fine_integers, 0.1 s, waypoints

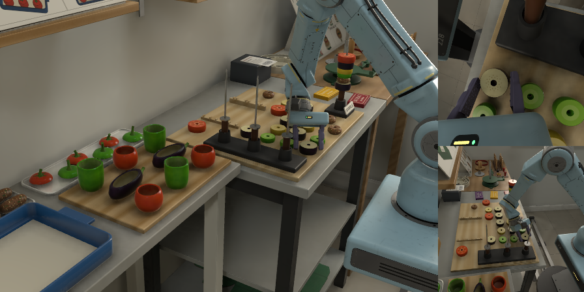R 412 -76 33, -30 54 -79, 88 48 0, 54. Camera -20 1098 636, 45 -78 -45, -86 -51 2
41184,-7600,3289,-12920,-21776,-4403,5367

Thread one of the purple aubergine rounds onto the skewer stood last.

41242,-7643,3379,-12927,-21786,-4400,4167
